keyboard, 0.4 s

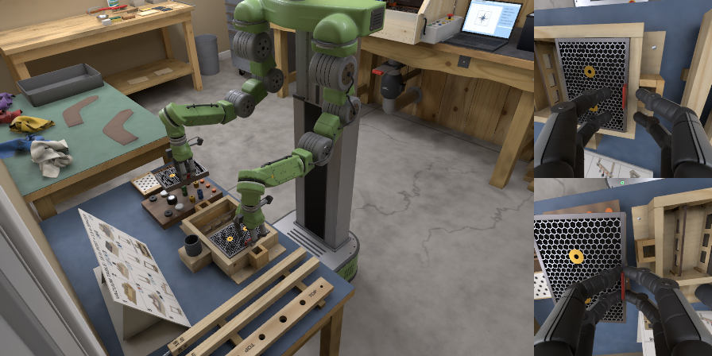R -359 819 1143, 0 100 0, 57 1 -82, 0, tips 19 -6 146, 18 7 146, -18 7 145, -18 -6 145. L -114 886 880, -12 98 16, 64 20 -74, 31, tips 18 24 146, 18 -23 146, -18 -23 147, -18 23 147. Base. Camera 1663, -4 60 80, 100 6 0

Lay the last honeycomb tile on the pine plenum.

R> d7 s7 i1 e16 j1 L> d29 r32 s57 k4 l3 z5
